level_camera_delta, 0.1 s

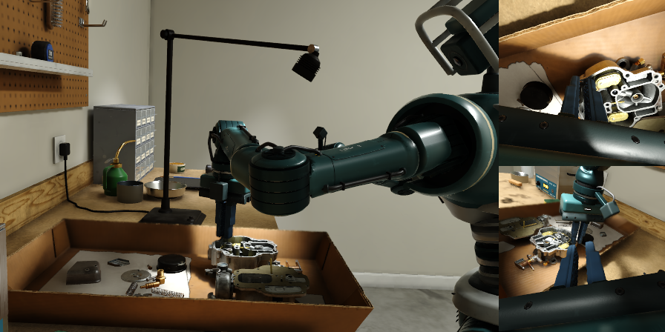R 89 186 1030, -71 21 -67, -68 -42 59, 12. L -37 290 909, -1 100 -1, 89 0 -46, 9. Camera 368, 1 16 99, 100 -6 0

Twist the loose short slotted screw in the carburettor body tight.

R500500500 L500500500500453500497
